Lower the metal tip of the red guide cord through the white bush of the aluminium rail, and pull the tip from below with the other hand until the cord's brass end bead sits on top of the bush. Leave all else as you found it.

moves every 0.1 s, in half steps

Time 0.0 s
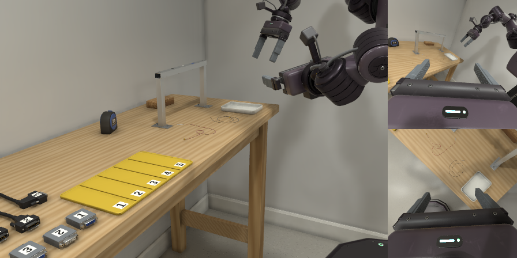C518 R557545577459590486468500595110e638468639 L553537468483507598595475518110e645527398

R502498500 L502498500
hold
R494498501498502502500
R482498503495506507500e489518508
R468498503491508509500e484532512
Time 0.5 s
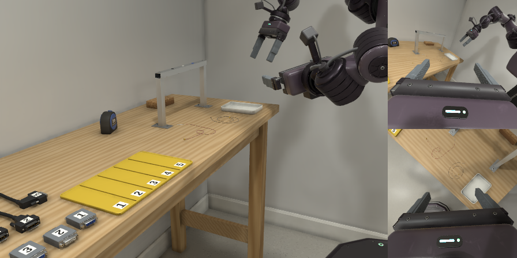C518 R555545577457589485470501595110e637469639 L553537468483507598595475518110e645527398

R456500504490510512500e476540514
R448502505488514514500e472550516
R440504505488518516500e464560517
R432510506486520516500e455570513
R428518506486522514500e453578511
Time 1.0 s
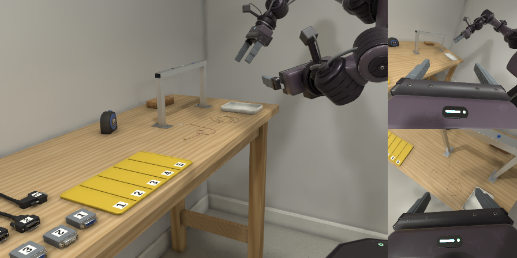C518 R537547578442580482485511598110e630484644 L553537468483507598595475518110e645527398

R428526502488524514500e446580504
R429534498492524513500e439584497
R430540494494524511500
R435548485497522508500
R444554476501520508500e430580466
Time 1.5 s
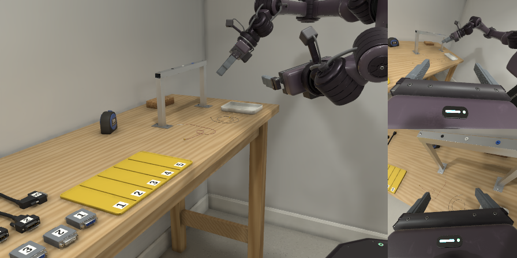C518 R518559576433573491505517598110e614506641 L553537468483507598595475518110e645527398

R451554467503520508500e431570459
R456546460507516507500e433564453
R467546454509512507500e440558448
R473540451511510506500e444550446
R479532451513510506500e445544443
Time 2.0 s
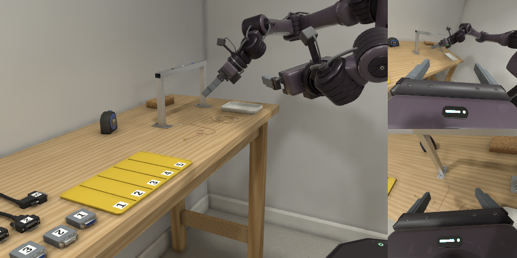C518 R508571566429570504516511598110e598522629 L553537468483507598595475518110e645527398

R483524452513506506500e452532444
R488518457511504506500e463524451
R493512465511504506500e468518458
R496506472509502505500 L504498501
R497502480505500503500
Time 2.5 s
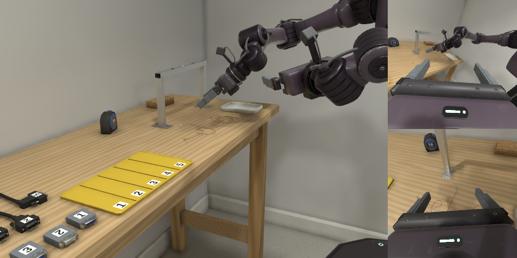C518 R504576554425565515520501598110e588528617 L553537468483507598595475518110e645527398

R501500490502500502500
hold
hold
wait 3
R504496501
hold
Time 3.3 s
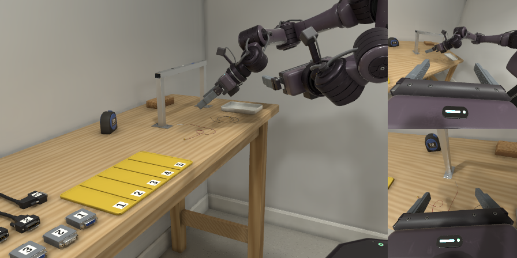C518 R504576554425564515520500598110e587529616 L553537468483507598595475518110e645527398

hold
R500502500500500500493
R496508501500500500472
R490514501
R486518504500500500460
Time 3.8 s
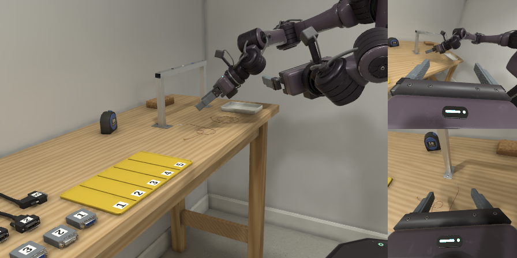C518 R502578554425564515520500598090e587528616 L553537468483507598595475518110e645527398

R485522506500500500468
R485524506500500500462
R484524504
R484520502500500502483
R490514501
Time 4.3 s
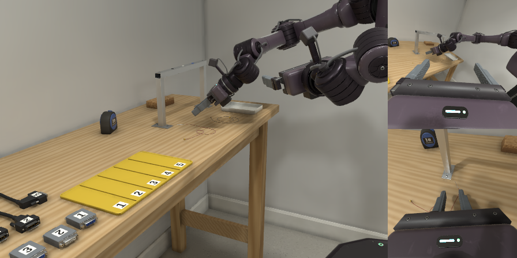C518 R497585555425564516520500598030e587528615 L553537468483507598595475518110e645527398

R494508503
hold
R502500500
hold
hold
R499504506500500500497
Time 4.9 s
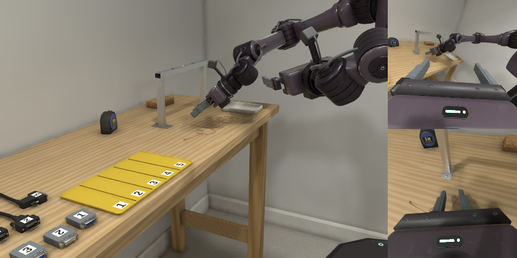C518 R496586555425564516520500598030e586528615 L553537468483507598595475518110e646527398

R495512511500500500492
R493522519
R489526524500500500495
R491522520
R494514513
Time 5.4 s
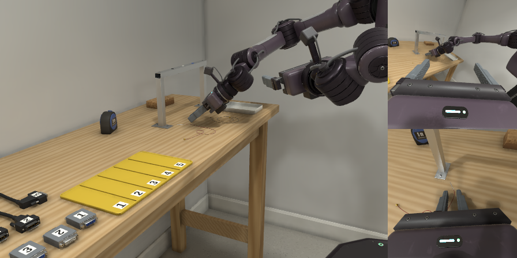C518 R494592560425564516520500598020e587527616 L553537468483507598595475518110e645527398

R499506504
R500500502
hold
hold
R502500500498500500496
R502506500
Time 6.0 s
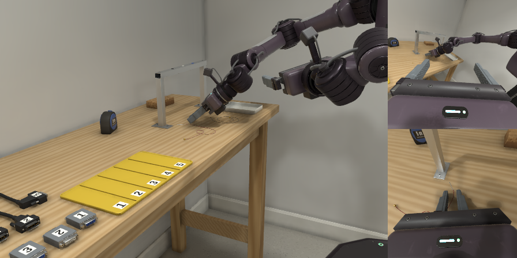C518 R493593560425564515520500598020e587527617 L553537468483507598595475518110e645527398

R502510500
R502510500
R504508499
R504508499
R502498500
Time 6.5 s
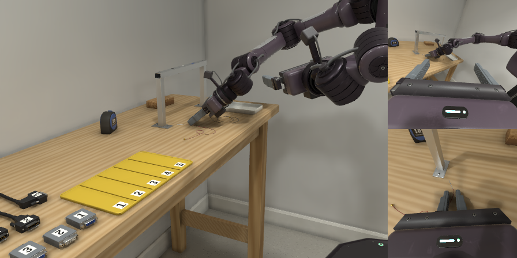C518 R493595560425564515520500598016e587528616 L553537468483507598595475518110e645527398

hold
hold
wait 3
R502498500500500500484
hold
hold
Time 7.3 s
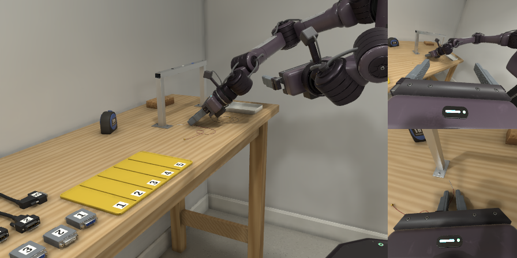C518 R493595560425564515520500598016e587528616 L553537468483507598595475518110e645527398

hold
hold
hold
L502498502500500500496
R502494502 L501500506
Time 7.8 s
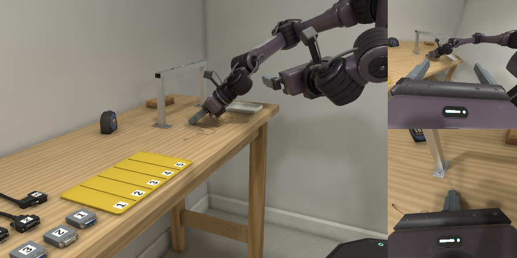C518 R493595560425564515520500598000e587528616 L553537468483507598595475518110e645527398

R502488502 L498504514500498502486
R503476504500498500500 L490510532499494504500
R503462506 L485516551499492506486
R504444514500496500500 L480522570499490508500
R505428523500492500500 L473528581497486510485
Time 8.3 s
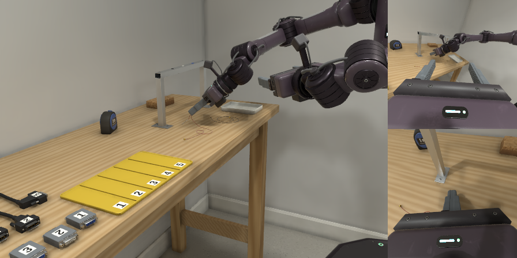C518 R494587561425564514518500598000e588525619 L549541479478507597595479523082e644533401

R507418531500490502500 L470530587497486510500
R507412537500488502500 L468532587497486510484
R508410539500488502500 L468534587497484510500
R510408539500488502500 L470532587497484510484
R510412539500486500500 L470532587497484510500
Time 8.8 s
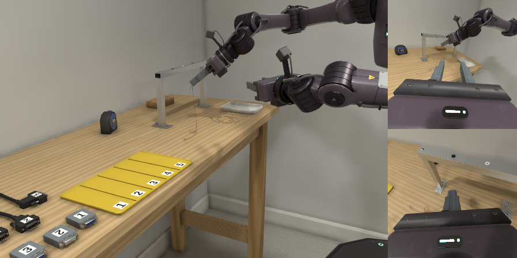C518 R496561572422563504506500600000e596515630 L539551505463506593592490537037e638543411

R508410539500486500500 L468532587497484510486
R509410537500488502500 L470532585497486510500
R509408537500488502500 L470530583497486510493
R505416536500488502500 L471524577497486508500
R501428534500488500500 L472518573499490506500
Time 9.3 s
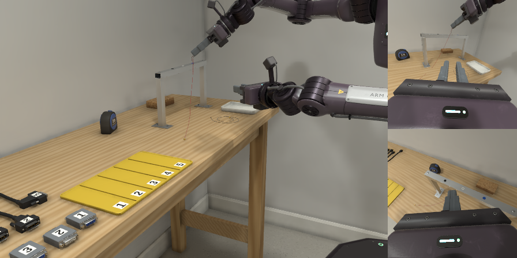C518 R497538583422562495494500600000e605507637 L530559528451504587587498549017e630552426

R490450532500492500500 L472512561499494504500
R476470528500496502500 L477508548498496502500
R471486522 L482502531
R470494518 L490500518
R478498513 L497496508
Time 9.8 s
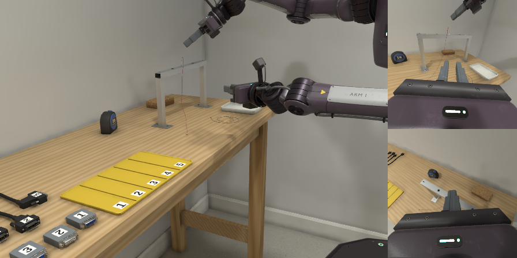C518 R490532590422562492491500600000e605506637 L524561539449504586586500551017e623552436

R487500506
R494498503500500500500
hold
hold
hold
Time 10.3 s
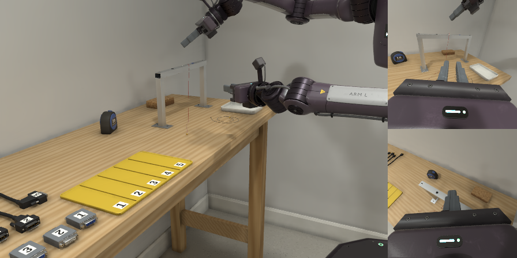C518 R488533591422562492490500600000e604506636 L524560539449504586586500551017e623552436

hold
hold
R504496497 L505498495
hold
hold
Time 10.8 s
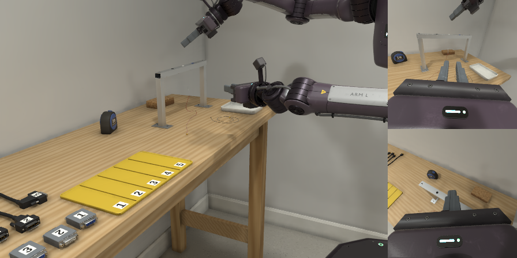C518 R488532591422562492491500600000e604506636 L525560538449504586586500551017e624552436

R504498497
hold
hold
hold
hold
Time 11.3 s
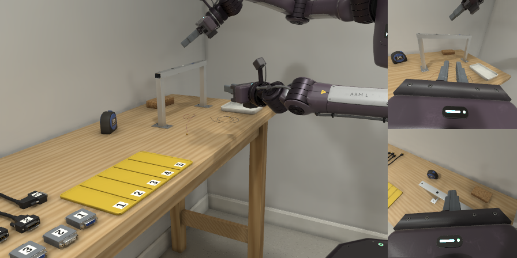C518 R488533591422562492491500600000e604506636 L525560539449504586586500551017e624552436

hold
hold
hold
hold
hold
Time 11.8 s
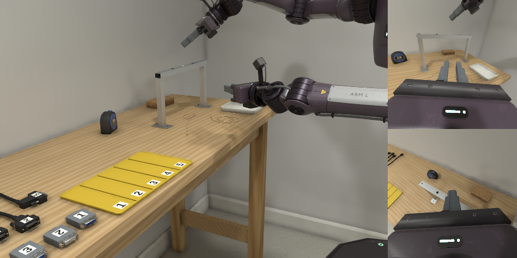C518 R488533591422562492491500600000e604506636 L525560539449504586586500551017e623552436

hold
hold
hold
R510502488500500500510
R521506477500500500511
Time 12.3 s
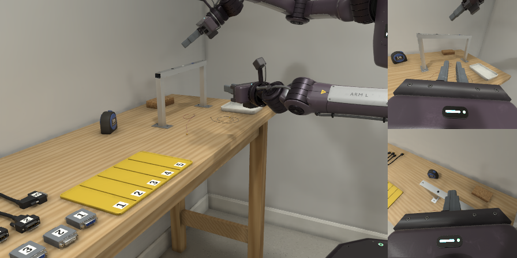C518 R489533589422562492490501600000e604506636 L525560539449504586586500551017e623552436

R534514459502500498500
R545522445502500498519
R548530439502500498500
R545540445499500496506
R532560459 L502498500
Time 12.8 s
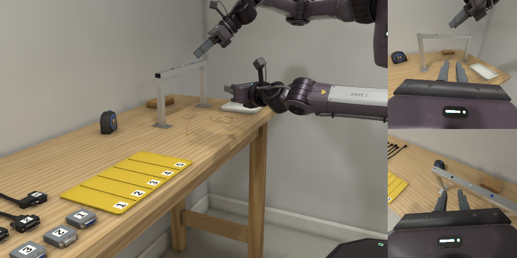C518 R500542576423564493491500600025e603507636 L525560538449504586586500551017e624552436

R519580477500500498505
R511594490
R506602497500498500505e506512499
R502600500e502514498
R496594503500500502500e495518495
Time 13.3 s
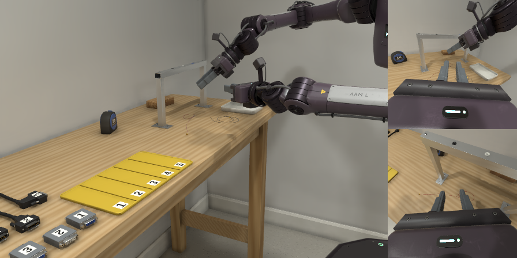C518 R501569574424565492490500600035e605511637 L525560539449504586586500551017e623552436

R489584506e488524490 Le501504508
R477568511
R470554514
R468542515
R475530510
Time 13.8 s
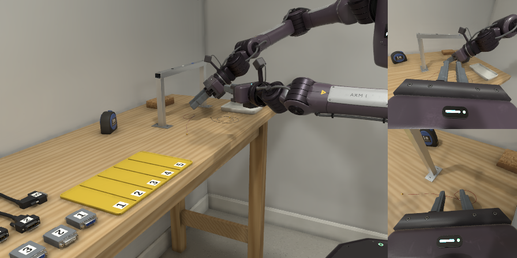C518 R494585577424564493490500600035e602517633 L525560539449504586586500551017e624553436

R487518506
R496506503
hold
hold
R502498498500500500488
